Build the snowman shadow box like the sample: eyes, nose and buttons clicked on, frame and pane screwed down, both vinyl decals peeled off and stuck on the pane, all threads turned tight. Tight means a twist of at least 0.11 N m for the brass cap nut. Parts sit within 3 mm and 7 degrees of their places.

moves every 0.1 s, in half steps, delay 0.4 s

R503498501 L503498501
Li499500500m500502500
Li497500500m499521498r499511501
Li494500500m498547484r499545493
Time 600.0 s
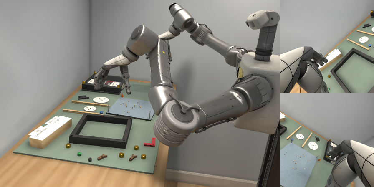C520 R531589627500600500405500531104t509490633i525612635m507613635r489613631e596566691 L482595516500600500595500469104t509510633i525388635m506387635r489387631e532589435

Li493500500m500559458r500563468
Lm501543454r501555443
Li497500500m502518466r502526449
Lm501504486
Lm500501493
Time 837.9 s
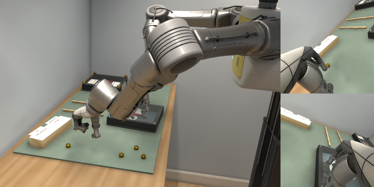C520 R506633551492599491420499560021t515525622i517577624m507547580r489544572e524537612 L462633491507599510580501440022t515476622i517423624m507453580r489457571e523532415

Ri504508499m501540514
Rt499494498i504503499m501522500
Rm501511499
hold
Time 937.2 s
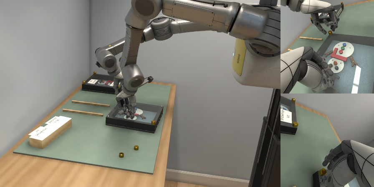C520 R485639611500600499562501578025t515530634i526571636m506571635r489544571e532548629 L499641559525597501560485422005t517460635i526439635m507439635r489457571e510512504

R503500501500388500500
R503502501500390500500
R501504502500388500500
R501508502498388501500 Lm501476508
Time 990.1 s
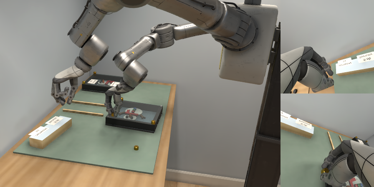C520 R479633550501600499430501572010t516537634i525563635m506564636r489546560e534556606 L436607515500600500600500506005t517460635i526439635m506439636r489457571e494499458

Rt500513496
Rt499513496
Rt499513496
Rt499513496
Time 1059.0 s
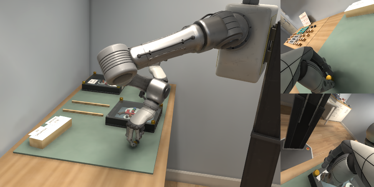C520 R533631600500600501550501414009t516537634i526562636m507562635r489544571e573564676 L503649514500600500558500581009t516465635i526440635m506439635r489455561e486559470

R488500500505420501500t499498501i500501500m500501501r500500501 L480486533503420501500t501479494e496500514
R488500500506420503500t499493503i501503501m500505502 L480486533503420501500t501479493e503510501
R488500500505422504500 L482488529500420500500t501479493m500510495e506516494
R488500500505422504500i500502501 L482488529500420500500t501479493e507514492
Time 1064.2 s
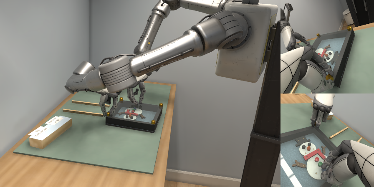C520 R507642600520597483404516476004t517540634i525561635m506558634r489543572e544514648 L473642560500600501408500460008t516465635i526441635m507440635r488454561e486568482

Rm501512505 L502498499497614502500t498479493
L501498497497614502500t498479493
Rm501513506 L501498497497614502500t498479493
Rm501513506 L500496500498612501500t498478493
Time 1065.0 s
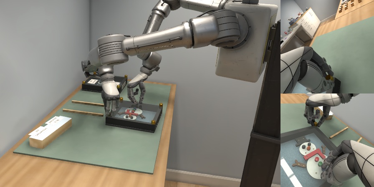C520 R507642600520597483404516476004t517540634i525561635m507559634r489543572e544514648 L473642559500600501475499597008t516465635i526441635m507440635r488454561e480555511

L500498500500610500500t498478493
Rm501515506 L498498501500612500500t498479493
Rm501516507 L498496501500612500500t498478493
L501496502501612502500t498478493
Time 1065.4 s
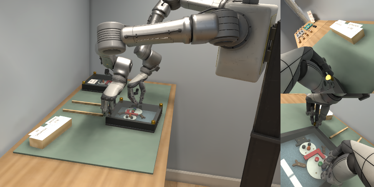C520 R507642600520597483404516476004t517540634i525561635m507559634r489543572e544514648 L472642559500600500558500582008t516465635i526441635m507440635r488454561e478545511

L501498502501612502500t498478493
L501498502500612500500t498478493
Rm501517507 L500494500500586500500t498479493
L500490500502540499500t498479493
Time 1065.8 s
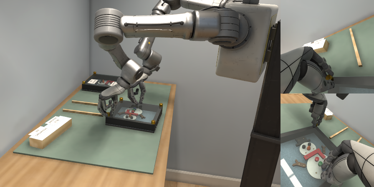C520 R507642600520597483404516476004t517540634i525561635m507560635r489543572e544514648 L472642560500600500600500509008t516465635i526441635m507440635r488454561e477534501

L500490500t497479493
Rm501518507 Lt497479493
Lt497479493
Rm501519507 Lt497479493
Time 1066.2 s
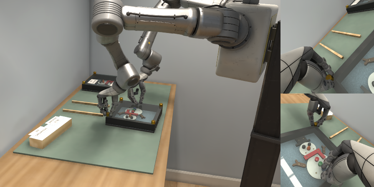C520 R507642600520597483404516477004t517540634i525561635m507560635r489543572e544513648 L472642560500600499587500450008t516465635i526440636m507440635r488454561e477526492

Lt497479493
L500494500t498489497i498506498m500504498
Rm501520507 L503498498500494500500t500499500i500501500m500501500
L503494498500466500500t500501500i500499500m500499500
Rm501520507 L504486500500422500500e496530537
Rm501520507 L504484502500394500500t500501500i499500499m500500499e497540558
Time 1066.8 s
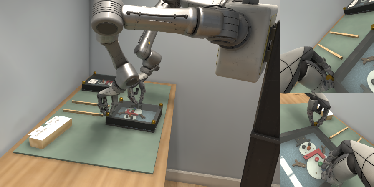C520 R507642600520597483404516477004t517540634i525561635m507560635r489543572e544513648 L472641560500600500587500450008t516465635i526440636m507440635r488454561e477526492

Rm501521507 L505488504500388500500e499544566
L504494502500386500500t499504499i500496499m500495499
L502498503498386501500t499506499i500491500m500491500r500502505
L502500503498384501500t499504499m500491500r501503507
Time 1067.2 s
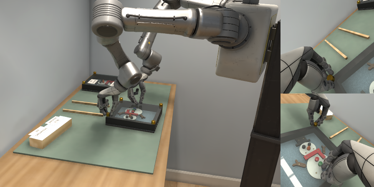C520 R507642600520597484404516477005t517540634i525561635m507560635r489543572e544513648 L472640559500600500599500487013t516466635i527437636m507438636r488454561e477531498

L504500502499384498500t500501500r501503507
Rm502521507 L501500502499386498500m500499500r500501506
L501500502500388500500r500500504
L501500502500388500500t500499500e507528512
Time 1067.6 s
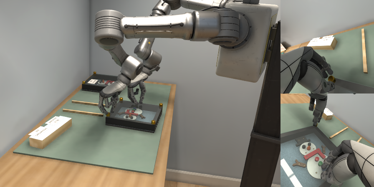C520 R507641600520597483404516477005t517540634i525561635m507561635r489543572e544513648 L473638560499600500574500567022t515471634i526432635m507432635r489455563e478542509

L500502500500388500500
L498500501503388501500
L499500498503388501500
Rm501522507 L498500497502388499500
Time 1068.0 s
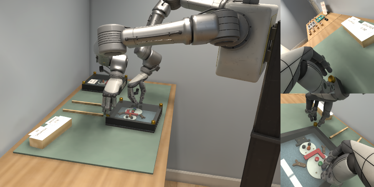C520 R507642600520597483404516477005t517540634i525561635m507561635r489543572e544513648 L473638560500600500496500600025t515471634i526429635m507429635r489457570e480551513

L498500497502388499500
L499500498503388501500
L501502497503388501500
L501500497503386501500
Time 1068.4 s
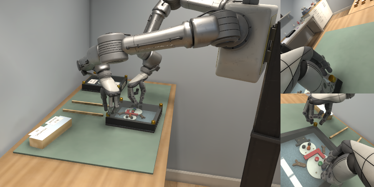C520 R507642600520597483404516477005t517540634i525561635m507561635r489543572e544513648 L472638560499600500421500562025t515470634i526429635m507429635r489457571e481559505

Rm501522508 L501500497503388501500
L501502497503388501500
L502504499503386501500
L502506499504392502500
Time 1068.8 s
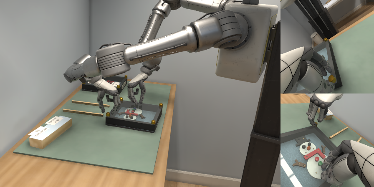C520 R507641600520597483404516477005t517540634i525561635m507561635r489543572e544513648 L472639560500600499402500480025t515470634i526429635m507429635r489457571e484564485

Rm501523507 L503508501502402503500
L504508502504414502500
Rm502523507 L504504502504448502500
hold
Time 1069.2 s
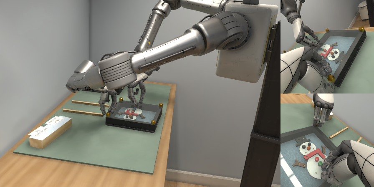C520 R507641600520597484404516477005t517540634i525561635m507561635r489543572e544513648 L472639559501600498452499413025t515470634i526429635m507429635r489457571e490563464

hold
hold
L503500501501504502500t501496500i500504500m500503500
L503502501500508500500t501495500i500505500m500504500
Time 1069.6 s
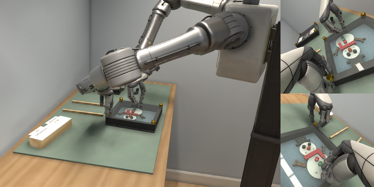C520 R507641600520597483404516477005t517540634i525561635m507561635r489543572e544513648 L472641559500600500501500400025t515470634i526429635m507429635r489457571e491558459

L504502502500510500500t501495500i500506500m500505500
L503500501500510500500t501495500i500506500m500505500
L500498500500512500500t501496500i500506500m500505500
L501500502500522500500t500501500i499501500m500505500
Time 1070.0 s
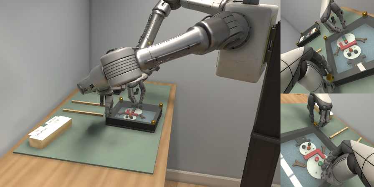C520 R507641600520597484404516477005t517540634i525561635m507561635r489543572e544513648 L472641559500600500499500400021t515468634i526431636m507431635r489457571e491559459

L501500502498556501500t500495498i499504498m500502499
L500502500498588501500t501487496i498507497m500504498r500500498
L499500503500604500500t502480493i498511496m499507496r500500497
L502498503500612500500t502481493i498511496r500500497
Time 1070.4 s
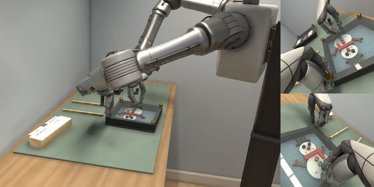C520 R507641600520597484404516477005t517540634i525561635m507561635r489543572e544513648 L472641559500600500489500401012t516464635i527435636m507435636r489457571e492561460

L502498503498612501500t502481493i498512496m499507496r500500497
Rm501524508 L502498503498612501500t501482494m500507497r500500497
L505496504497612502500t501482494r500500497
L504496502497612502500t501482494r500499497
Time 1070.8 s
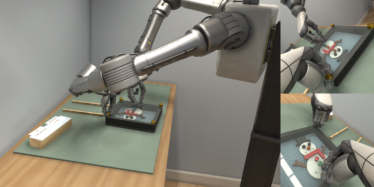C520 R507641600520597484404516477005t517540634i525561635m507561635r489543572e544513648 L472642559500600501430500429009t517462634i526436635m506437635r489456569e487566475

L504496502497610502500t501481493i497510496m500505497r500499497
L502496503497610502500t501480493i498509497r500499497
L504496502498612504500t501480493m500505498r500499497
L504496502498612504500t501481493
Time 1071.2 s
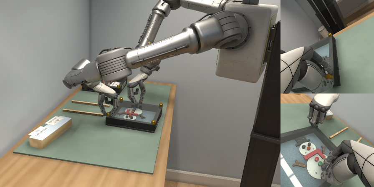C520 R507641600520597483404516477005t517540634i525561635m507561635r489543572e544513648 L472642560500600502400500506008t516463634i526438635m506438634r489456565e483563497

L503496501498612504500t501481493i497510496r500499499
L503496501499612503500t501481493r500499499
L503496501498612501500t501481493i497511496m500506497
L503496501499614503500t501482493
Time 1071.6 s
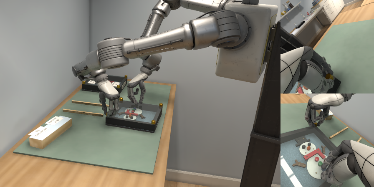C520 R507641600520597483404516477005t517540634i525561635m507561635r489543572e544513648 L472642560500600501438499579008t516462634i527437635m506438634r489455561e481557511

L502496499499612503500t500482493
Rm502524507 L502496499501612502500t500482494
L500496500501612502500t500482493
L500496500500612500500t500482494
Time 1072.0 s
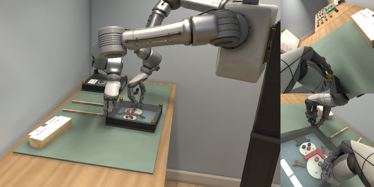C520 R507641600520597483404516477005t517540634i525561635m507561635r489543572e544513648 L473642560501600500518500598009t517462634i526436636m506438635r489454560e479547513

L500496500500610500500t500482493
L500496500500610500500t500482493
Rm501523507 L500496500500610500500t500482493
L502496499500604500500t500481493e503452445
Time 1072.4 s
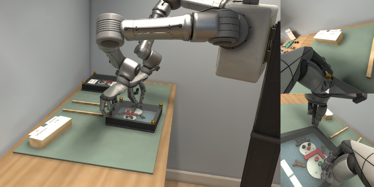C520 R507641600520597483404516477005t517540634i525561635m507562636r489543572e544513648 L473642560500600500586500550008t517462634i526437635m506438634r489454560e477536508

L502496499502568499500t500481493
L503496501502524499500t500481493
Rm502523507 Lt499484495i498510497m500505498
Lt499488496i498508497m500503498
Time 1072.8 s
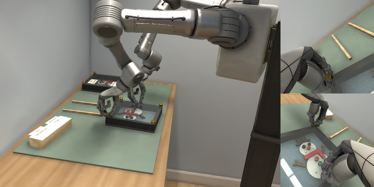C520 R507641600520597483404516477005t517540634i525561635m507562635r489543572e544513648 L473642559500600499595500469009t516462634i526437635m506438634r489454560e477526496

Lt499489497i499507498m500503499
L503496501500496500500t500496499i499503499m500501499
Rm501522507 L503494501500488500500t500500499i500500499m500501500
L501490502500452500500t500501500i500499500m500500499e497516527
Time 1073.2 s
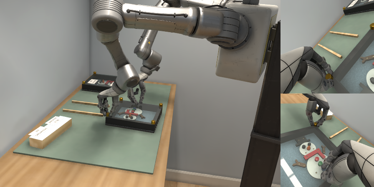C520 R507641600520597483404516477005t517540634i525561635m507562635r489543572e544513648 L473642559500600500587500450009t516462634i526437636m506437635r489454560e477524494

L501484502500410500500m500500499e496530549
L502486503500390500500t500501500i499500500m500499499e496538560
L504490502500386500500t500502499i500498499m500497500
L503494501498386501500t499505500i500494500m500494501r500501504
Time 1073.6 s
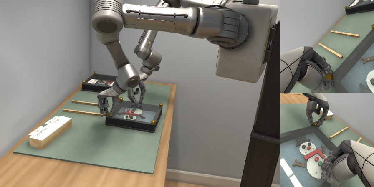C520 R507641600520597484404516477005t517540634i525561635m507562635r489543572e544513648 L473642559500600500591500459012t516464634i526435636m506436635r489454560e477526496

L503498501497386499500i500494500r500501506
L501500502499386498500m500496501r500501506
L501500502499386498500t500502500r500501506
L501500502500386500500t500501500r500501505
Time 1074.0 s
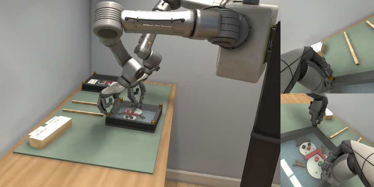C520 R507641600520597483404516477005t517540634i525561635m507562635r489543572e544513648 L473639560500600501593500538015t516465634i526434635m506434634r489454560e477535507

Rm502521507 L500500500500388500500r500501504
L500500500500388500500
L499500498500388500500
L499502498502388499500
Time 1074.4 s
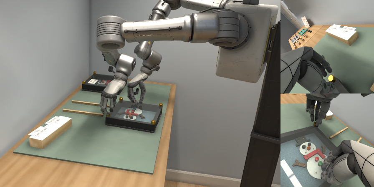C520 R507641600520597483404516477005t517540634i525561635m507562635r489543572e544513648 L473638560500600500530500595024t515469634i526429635m506429635r489456568e479547513

L499502498502388499500
Rm501520507 L498500497503388501500
L499500498503388501500
L499500498503388501500r500500501
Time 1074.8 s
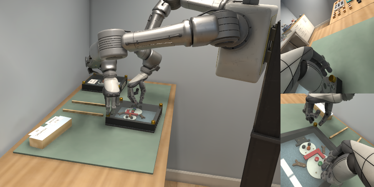C520 R507641600520597483404516477005t517540634i525561635m507562635r489543572e544513648 L473638560499600500447500585024t515470634i526429636m506429635r489456571e481556509

L501500497503388501500
L500500496503388501500
L501500497503388501500
L502502499503386501500
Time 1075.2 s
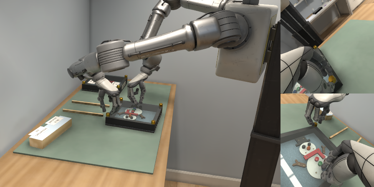C520 R507641600520597483404516477005t517540634i525561635m507562635r489543572e544513648 L472639560500600500401500515024t515470634i526429636m506429635r489456571e482563494

L502504499503388501500
L503508498504396502500e524478421
Rm501519507 L504510500502404503500e509458448
L504508502504426502500e495448475
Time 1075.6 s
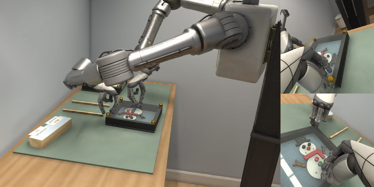C520 R507641600520597483404516477005t517540634i525561635m507562635r489543572e544513648 L472639559500600499425499434024t515470634i526429636m506429635r489456572e488565472

L504502502504464502500
hold
hold
hold
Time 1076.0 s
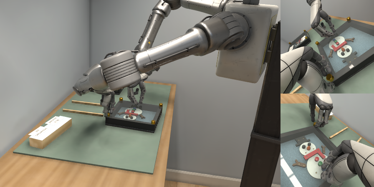C520 R507641600520597484404516477005t517540634i525561635m507562635r489543572e544513648 L472641559500600499492499400024t515470634i526429636m506429635r489456572e490557460

L503500501500506500500t500498500i500503500m500503500
L503500501500508500500t501496500i500505500m500505500
L504500502500510500500i500505500m500505500
L504500502500510500500t501497501i500506500m500505500
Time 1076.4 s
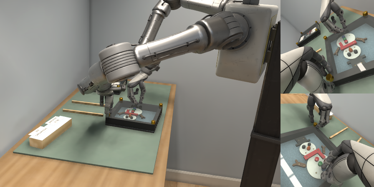C520 R507641600520597483404516477005t517540634i525561635m507561635r489543572e544513648 L472641559500600500501500400024t515470634i526429636m506429635r489456572e490555459

L503500501500512500500t500497501i500506500m500505500
L500500500500522500500t501496501i500506500m501500500
L500500500498556501500t501494500i500501500
L500500500498588501500t501494498i499504498m500504498r500500499
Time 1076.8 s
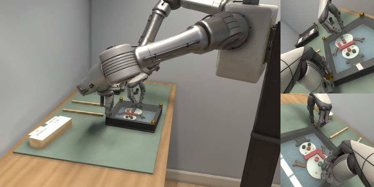C520 R507641600520597484404516477005t517540634i525561635m507561635r489543572e544513648 L473642559500600500494500400016t516466634i526434636m506434636r489456572e490557460

L499500503500604500500t501488496i498507497m499510496r500500497
Rm501519507 L500500504500610500500t502482493i498511496m499513495
Rm501519507 L503498505498612501500t502481493r500500497
L502496503498612501500t502480493i498510497r500500497
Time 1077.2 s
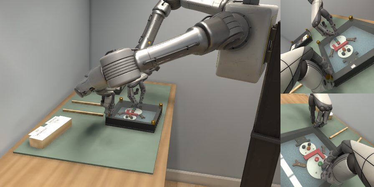C520 R507641600520597484404516477005t517540634i525561635m507562635r489543572e544513648 L472642559499600500463500407012t516463635i526437636m507434636r489456572e489563465

L502496503497612502500t502479492i498508497r500500497
L503496505497612502500t502479492r500500497
L503496505497612502500t502479492r500500497
L503496505497612502500t502479492r500499497
